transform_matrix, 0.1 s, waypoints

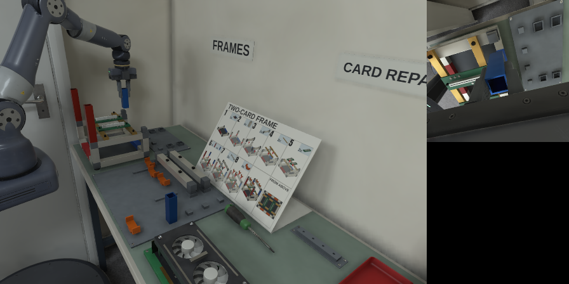R 562 167 216, -1 0 -100, 98 -21 -1, 25. Base. Camera -63 -953 547, 68 61 -41, 68 -73 5
matrix: 0.206 0.979 -0.008 0.562 0.979 -0.206 0.000 0.167 -0.002 -0.008 -1.000 0.216; gripper: 0.025
base: 0.000 0.000 0.000

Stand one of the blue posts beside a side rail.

matrix: 0.206 0.979 0.000 0.572 0.979 -0.206 0.007 0.203 0.007 -0.001 -1.000 0.203; gripper: 0.000
